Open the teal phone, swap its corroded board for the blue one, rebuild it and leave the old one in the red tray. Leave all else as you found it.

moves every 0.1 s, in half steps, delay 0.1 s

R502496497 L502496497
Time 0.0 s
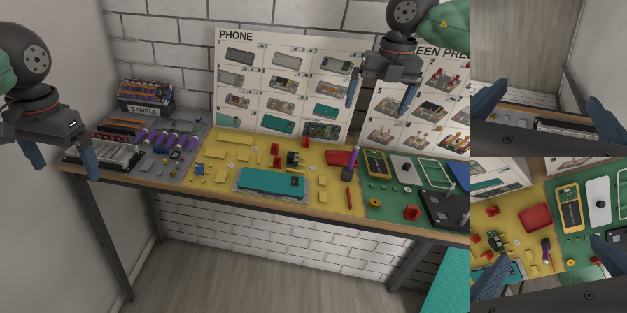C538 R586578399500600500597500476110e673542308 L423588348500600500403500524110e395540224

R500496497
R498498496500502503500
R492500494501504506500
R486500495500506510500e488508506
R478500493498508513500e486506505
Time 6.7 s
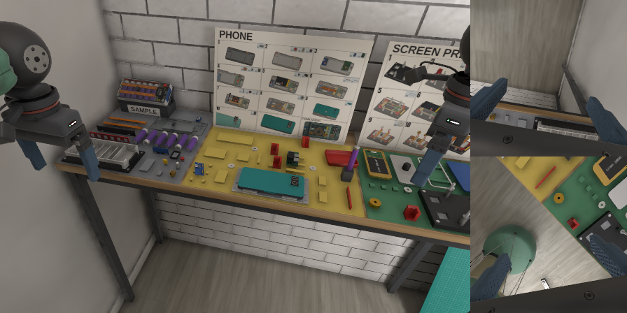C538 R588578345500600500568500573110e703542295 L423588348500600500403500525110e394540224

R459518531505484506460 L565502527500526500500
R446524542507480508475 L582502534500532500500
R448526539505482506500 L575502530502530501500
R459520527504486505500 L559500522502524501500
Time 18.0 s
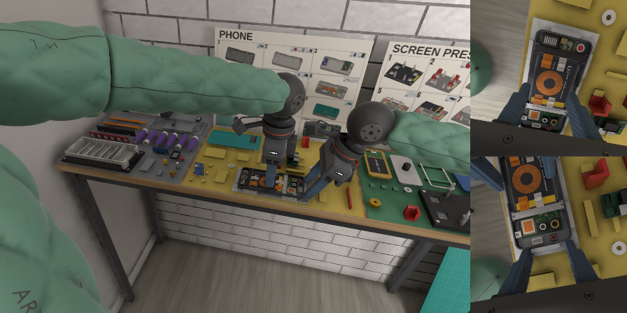C538 R548619372461592508521500598047e681582313 L525613375500600501521499598051e434520293

hold
L498498499
L498510499
L496524499
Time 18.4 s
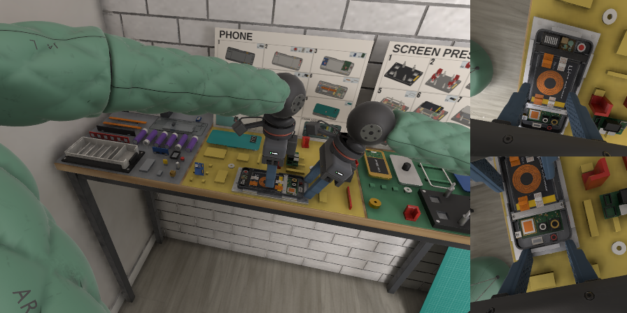C538 R548619372461592508521500598047e681582313 L525614375500600500521500598051e434520294

L496524499
L497518498
L500508497
hold
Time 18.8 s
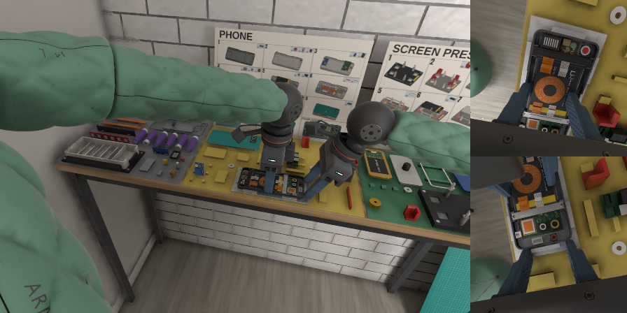C538 R548619372462592508521500598047e681582313 L524618375500600501521499598051e435521295

L500500497498500499496
hold
hold
L498502499500500500496
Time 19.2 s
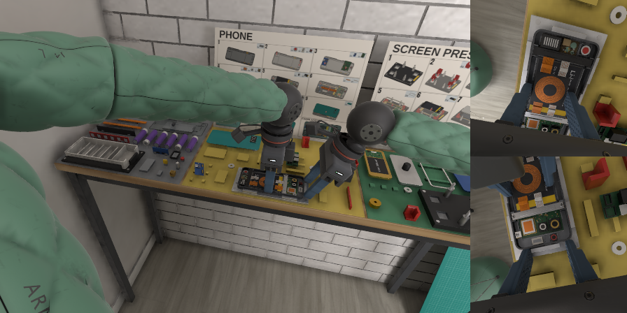C538 R548619372462592508521500598047e681582313 L524618375500600500521500598047e434521295

hold
L498502499500500500496
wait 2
L498500499
L498496499
L498492499
L498490499
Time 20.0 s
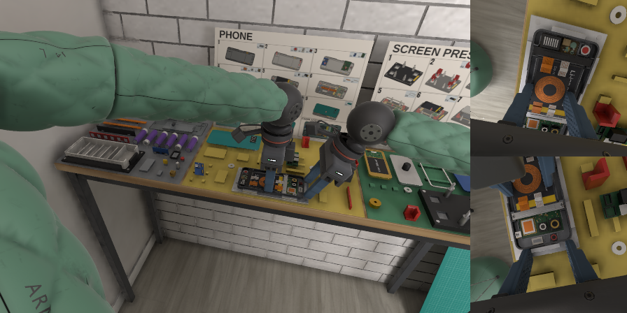C538 R548619372462592508521500598047e681582313 L524618375500600500521500598043e435521295

L500488497
L500486497
R477500497 L498486499
R485496496
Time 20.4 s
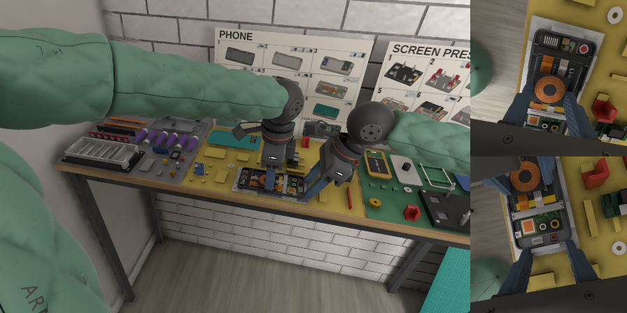C538 R548619372462592508521500598047e681582313 L525616375500600500521500598043e434521294

R495494494
R503494492
R508494493
hold
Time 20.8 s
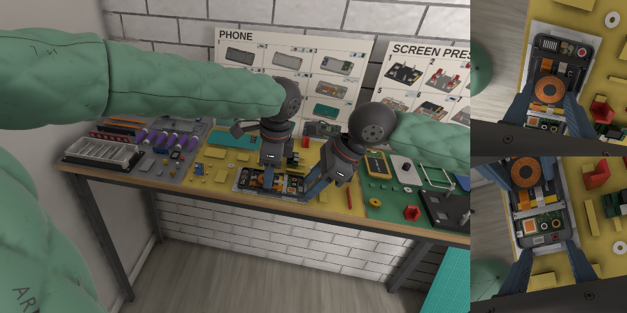C538 R548619372460591509521500598047e683582313 L523616376501600500521500598043e434521294

hold
hold
hold
hold
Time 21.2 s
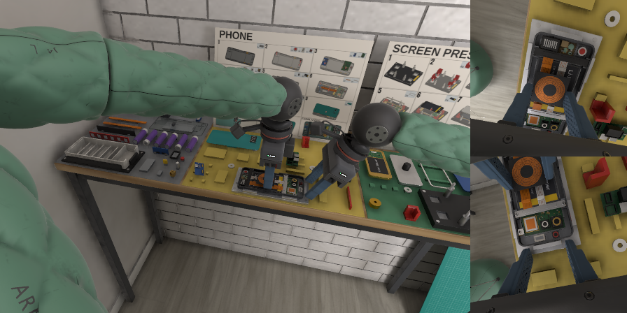C538 R548619372459591509521500598047e684583312 L524616376500600500521500598043e435520294

hold
L502496497
L505496496
hold
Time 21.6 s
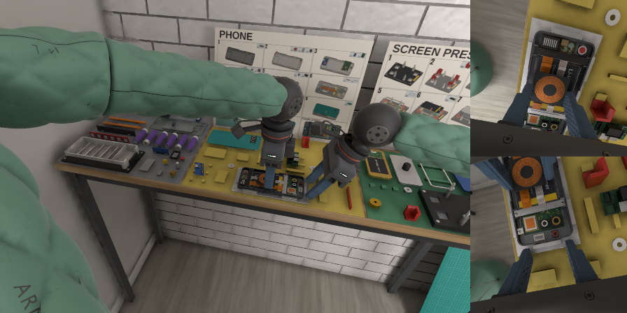C538 R549619372459591509521500598047e685583312 L524616375500600500521500598043e435520294

hold
L500496497
R501496498501500498500 L498494499
R502486497500500493500 L496484505
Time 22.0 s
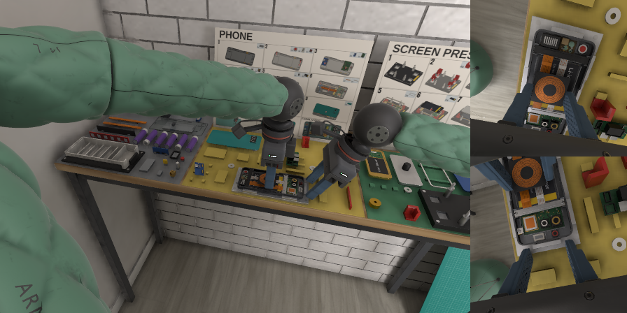C538 R549619372459591509522500598047e685583312 L524616375500600500521500598043e435520294

R505474496498500486500 L492474517
R507462498495500476500 L480476540
R511456506491500468500 L467486563
R525458529492500464500e430432512 L458496579
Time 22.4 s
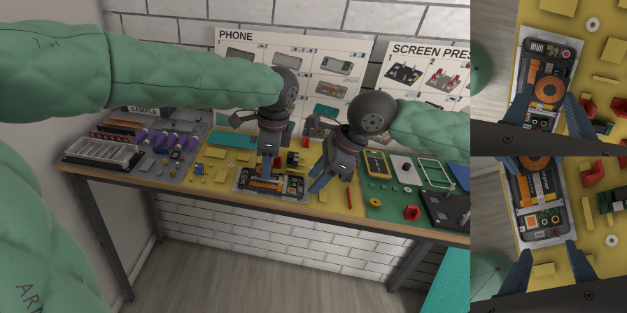C538 R550612372474596506521500598047e677573314 L520612384500600500521500598043e436521296

R540470553492500464496e433444509 L457500583
R557480564493500467500e445462506 L462510577
R565490560495500474500e458476506 L467520563
R561498536499500484500 L481526538
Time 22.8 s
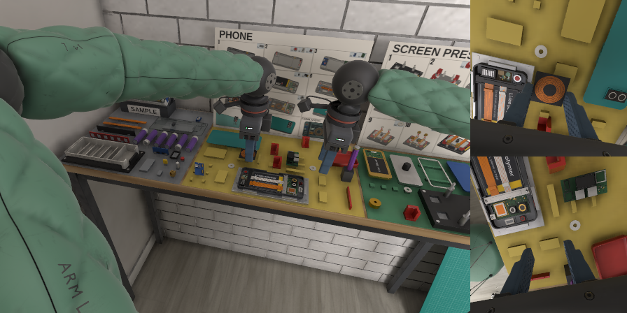C538 R559608383495600500521501598043e669563314 L513614399501600499521501598043e439523300

R550500510 L491526516502500501500
R530500497 L499518502
R510498497500500500497 L501510498500500500510
R500498497 L500502497500500500508
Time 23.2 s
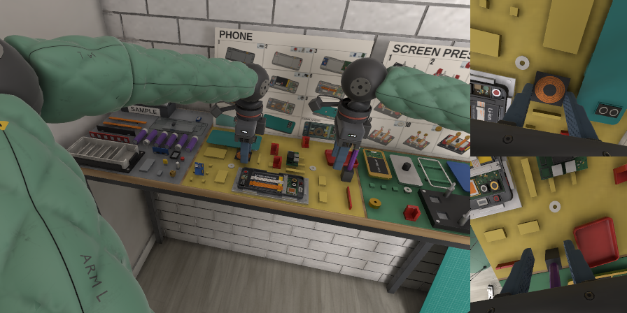C538 R567609386500600500521500598043e671562314 L510620403500600500521500598043e440526304

hold
hold
hold
hold
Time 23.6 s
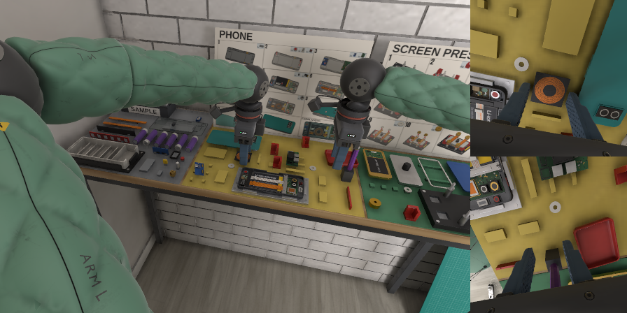C538 R567609386500600500521500598040e671562314 L510620403500600500521500598051e440526304

hold
hold
R519498495500500500485 L501476498
R537500491 L497454498
R546500489 L474436491
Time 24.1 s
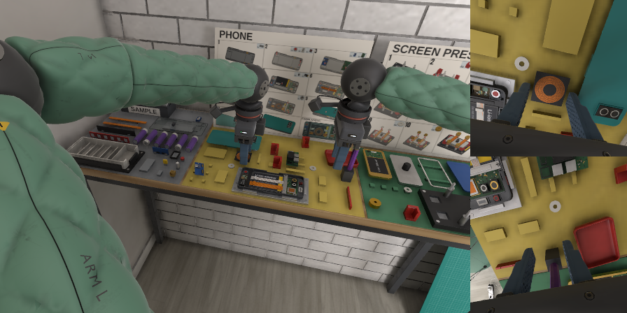C538 R568609386500600500521500598036e673562313 L510619403500600500521500598051e440526303

R538500489 L445432483
R523498493 L420436480
R508498496501500498476 L413448479
L430462482
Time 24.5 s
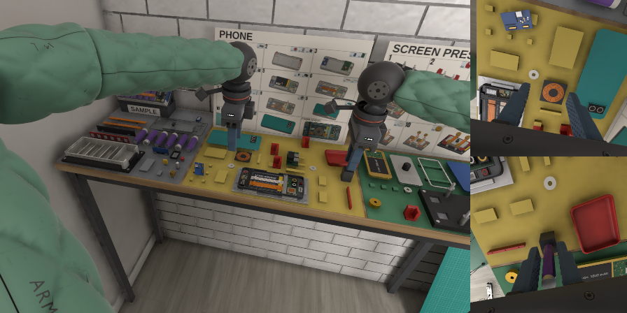C538 R576610384500600500521500598015e680563311 L497604400500600500521500598051e429526292

L455474486
L480484493
L495490496
hold
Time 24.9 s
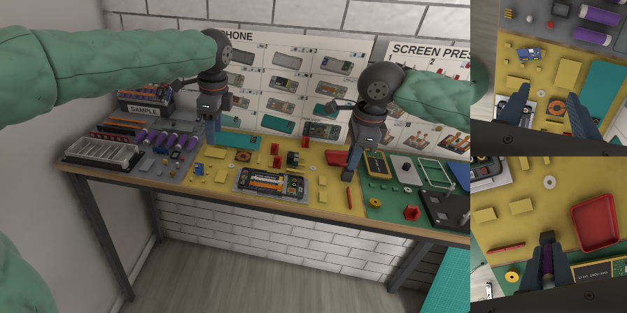C538 R576610384500600500521499598013e680563311 L489600399501600500521500598051e426527289

hold
hold
R500498497
R500494497
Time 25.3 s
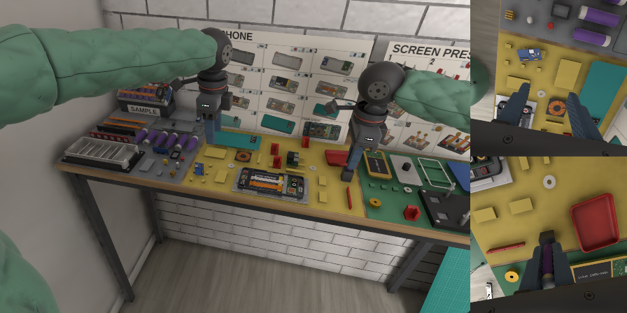C538 R576610384500600500521500598013e680563311 L489600399500600500521500598051e426527289

R500488497
R502478497e484494505
R502468497e486488502
R502462497e482488504
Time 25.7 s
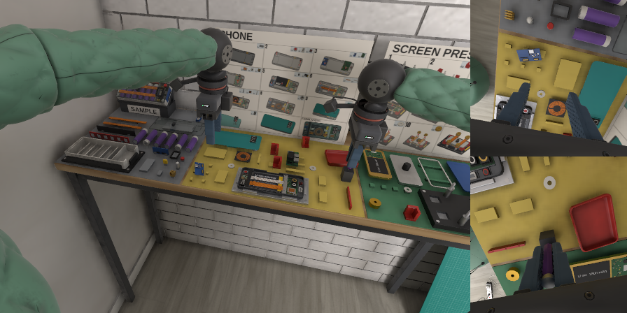C538 R576608384500600500521500598013e680562311 L489600399500600500521500598051e426527289

R500464497500504500500e482492504
R490468493500518500500e475492506
R477476487500534500500e470492507
R450484477500556500500e456492509
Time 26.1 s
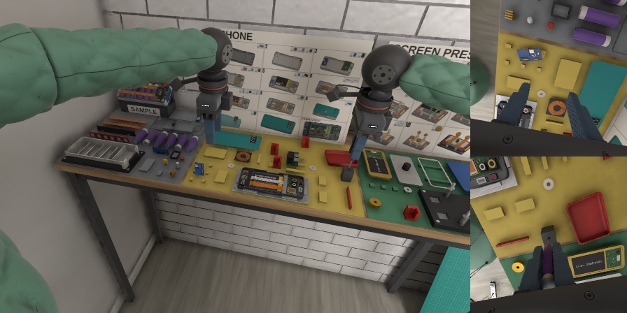C538 R575601384500600500530500595013e677557311 L489600399500600500521500598051e426526289

R427492467500574500500e440490512
R413496459500584500500e433490512
R409498458502588501500e429488511
R407500457500594503500e423490512
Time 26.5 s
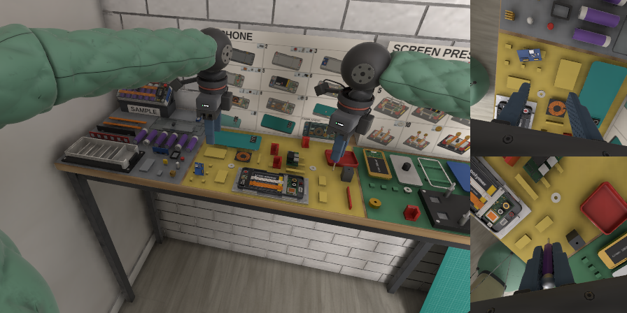C538 R561600378501600500570499571013e669553312 L488600399500600500521500598051e426527289

R409500458500594503500e419490511
R413506459500594500500e420490507
R424512465500584500500e428496506
R445518473500560503500e444506508
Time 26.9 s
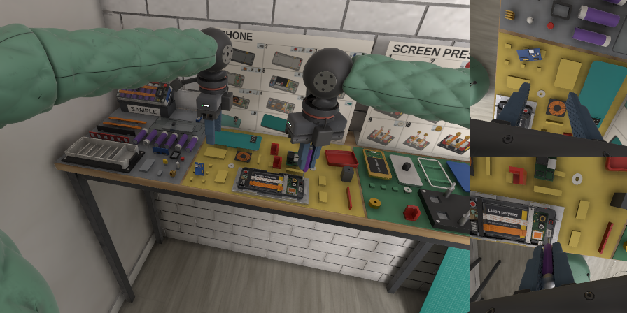C538 R539601369501600500600499502013e651548314 L489600399500600500521500598051e426526289

R468522483500536503500
R490514493
R498504496500504500500
hold
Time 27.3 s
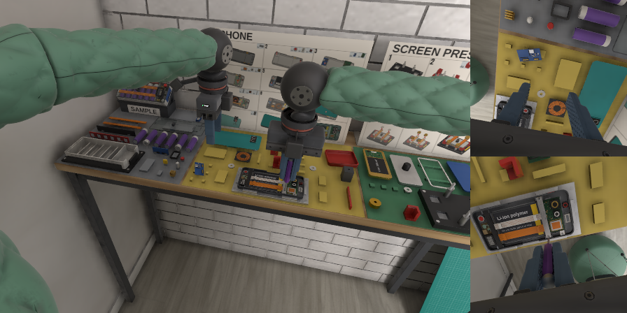C538 R532605367500600500598500479013e648548314 L489600399500600500521500598051e426526289

hold
hold
R501502498502502501500
R503508500502506501500
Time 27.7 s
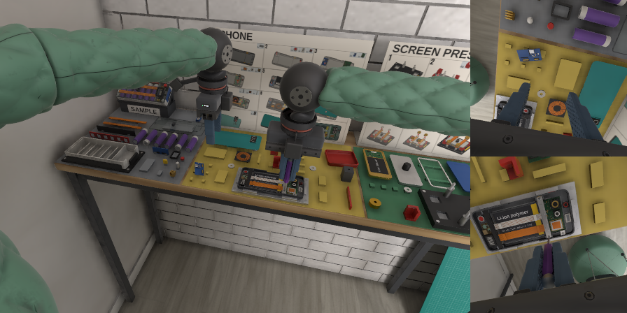C538 R532605367500600500598500479013e648548314 L488600399500600500521500598051e426526289

R504508498
R502504497
R502500497
R504500498
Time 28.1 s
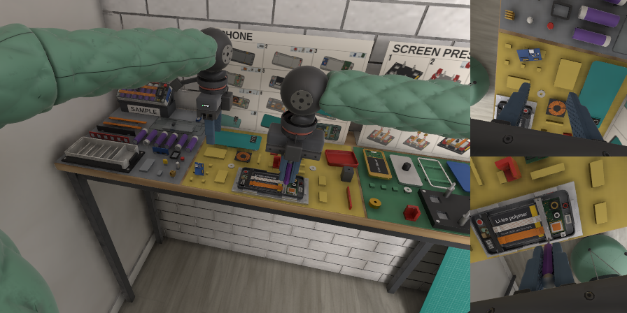C538 R532607367500600501597501476013e649549314 L489600399500600500521500598051e426526289

R503500500
hold
R500500500
R500500497500500500500
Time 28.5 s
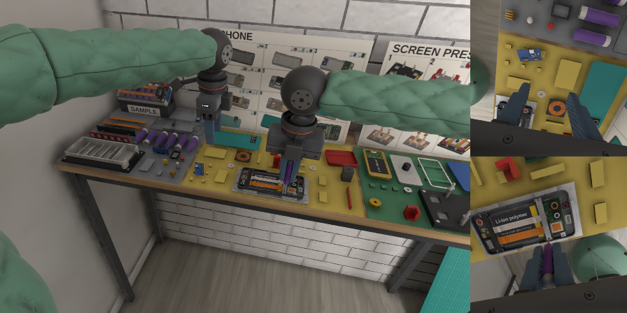C538 R533607367500600500597501476013e649549314 L489600399500600500521500598051e426526289

R499502494
R502502494
hold
R502502497
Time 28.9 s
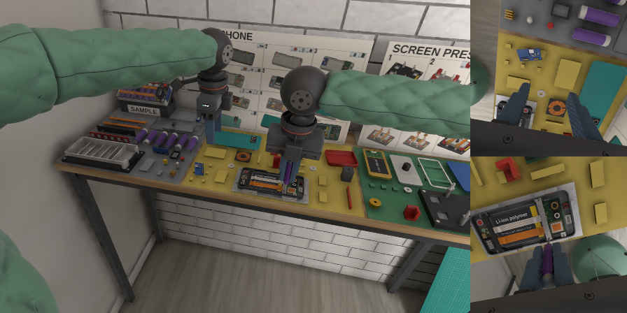C538 R532607367500600501597501476013e649549314 L489600399500600500521500598051e426526289

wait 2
R501504498
R501506498
hold
R502508497
hold
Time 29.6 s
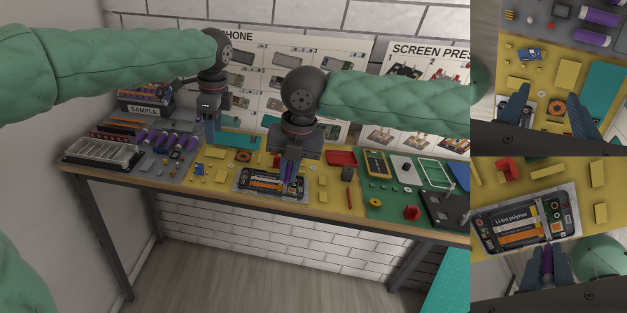C538 R533607367500600500597501476013e648549314 L489600398500600500521500598051e426526289

hold
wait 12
R500508497
hold
hold
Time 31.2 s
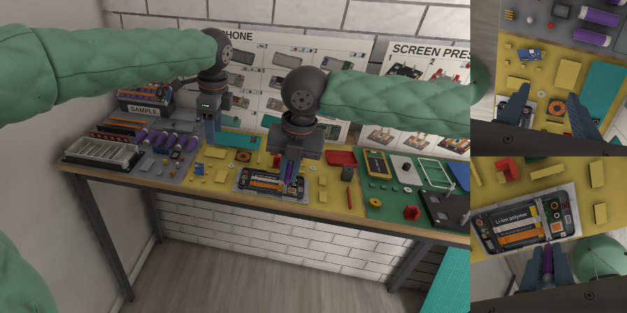C538 R533607367500600500597500476013e648549314 L489600399500600500521500598051e426526289

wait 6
R501502496
R501498496
hold
R500498497
hold
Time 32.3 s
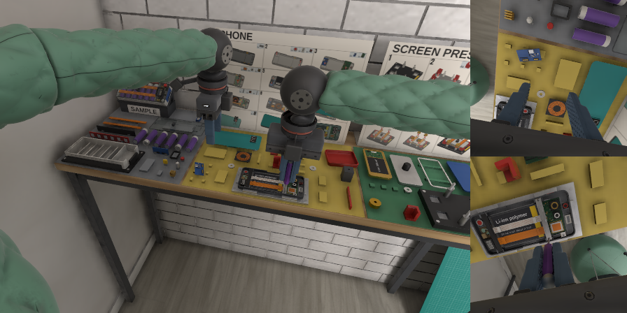C538 R533607367500600500597500476013e648549314 L489600399500600500521500598051e426526289

R499498494
R502498494
R504498495
R506498499
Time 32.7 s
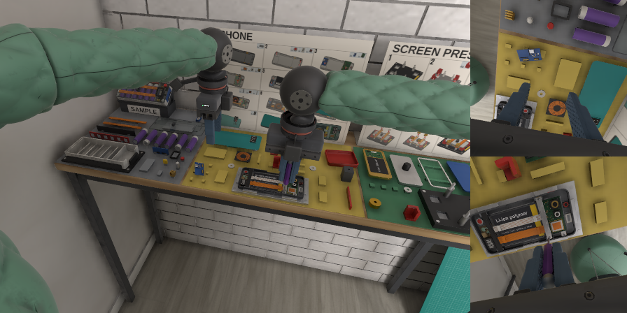C538 R532607367500600500597501476013e649549314 L489600399500600500521500598051e426526289

R504498501
R502498501
R498498499
hold
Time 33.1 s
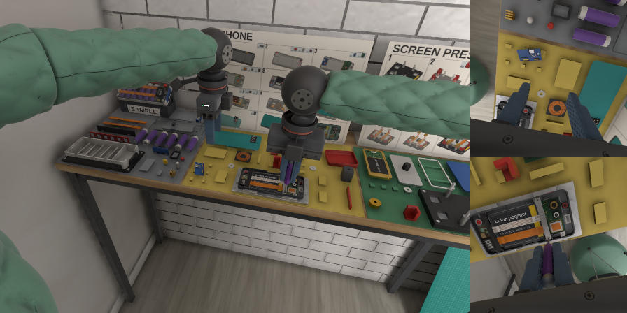C538 R533607367499600500597500476013e649550314 L489600399500600500521500598051e426526289

R502498497
R502502497
R501504498
hold
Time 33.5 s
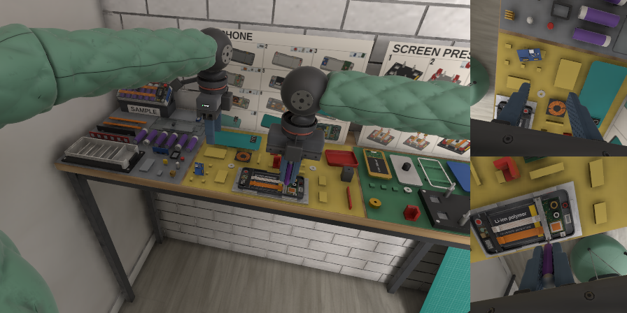C538 R533607367500600500597500476013e649550314 L489600399500600500521500598051e426526289

hold
R501504498500454500500e488520506
R501506498500408500500
R500506497500390500500e490538510
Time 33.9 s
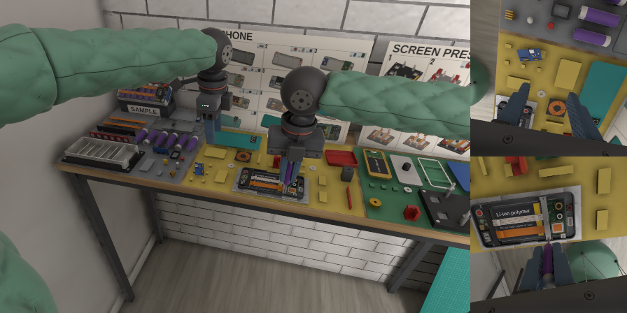C538 R533607367500600500600500499013e649550315 L489600399500600500521500598051e426526289

R500506497500388500500
R500506497500390500500e488536509
R500506497500386500500
R500506497500388500500e490534507
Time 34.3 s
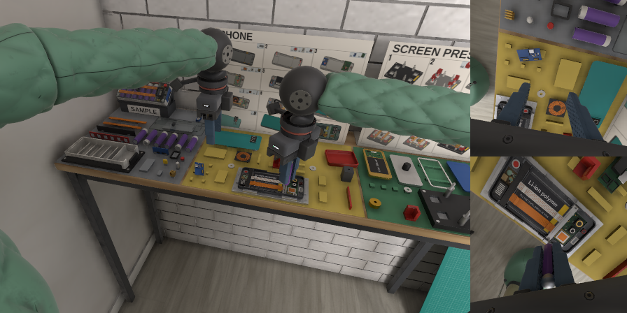C538 R532607367500600500570500572013e648555316 L489600399500600500521500598051e426526289

R500506497499386502500
R501506496499386502500e490532507
R501506496500388500500
R501506496500388500500e491528506
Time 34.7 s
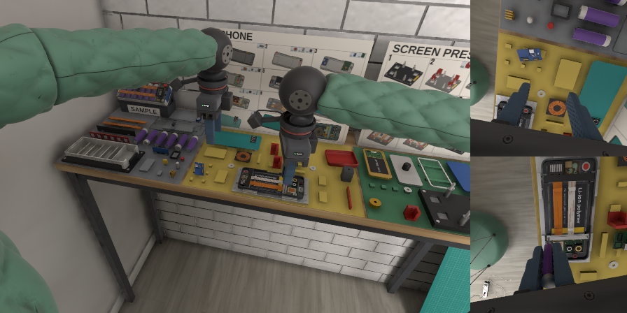C538 R532607367501600500494500600013e648559317 L489600399500600500521500598051e426526289

R502506497499388502500
R502506497499386502500e491526506
R502506497500388500500
R501506496500390500500
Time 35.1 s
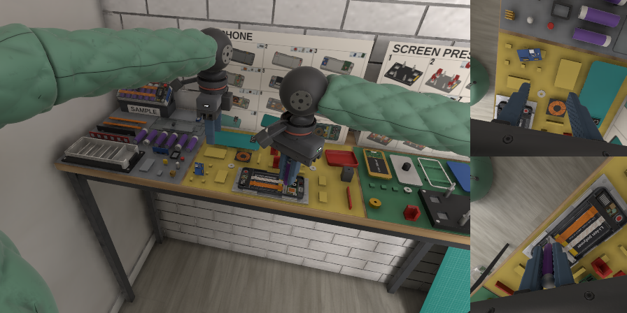C538 R532607366501600500422500562013e649563317 L489600399500600500521500598051e426526289

R502506497500390500500e488526506
R502506497500386500500
R502506497500390500500e492524504
R502506497500386500500
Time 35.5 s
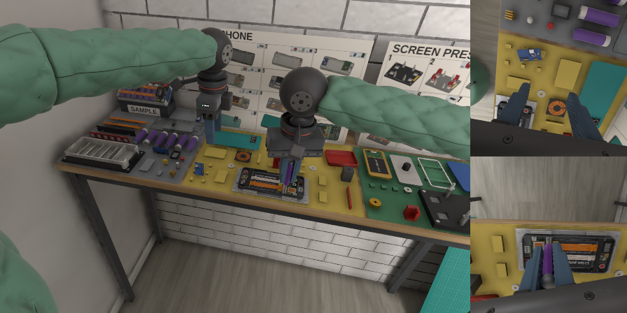C538 R533607366501600501403501475013e649566318 L489600399500600500521500598051e426526289

R502504497498396499500e493522502
R501504498497434500500
R501500498
R502496497500496500500
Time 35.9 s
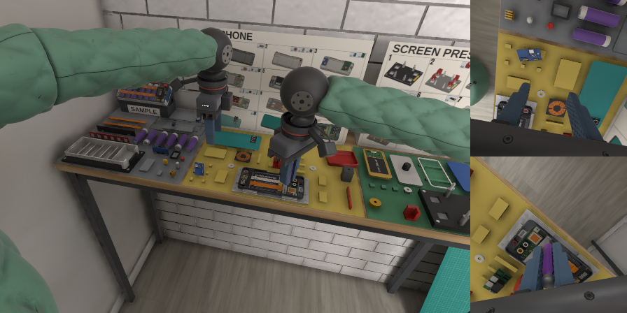C538 R533607366500600500427500432013e649568318 L489600399500600500521500598051e426526289

R502490497502506501500
R502488497500546500500
R501490496500586500500e488492499
R500494497500606500500e486490499
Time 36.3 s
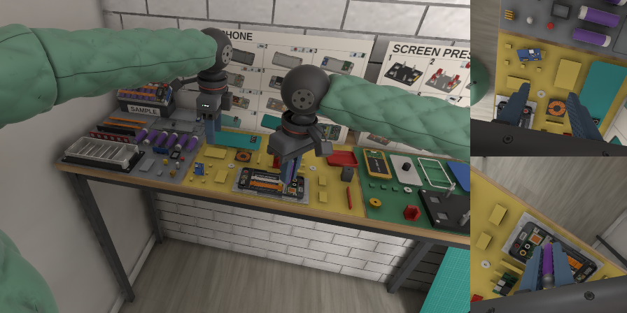C538 R533606366500600500414500449013e649567318 L489600399500600500521500598051e426526289

R501496498500610500500
R501496498500608500500e487496500
R500496497500608500500 L501498498
R500494497500610500500e488494499
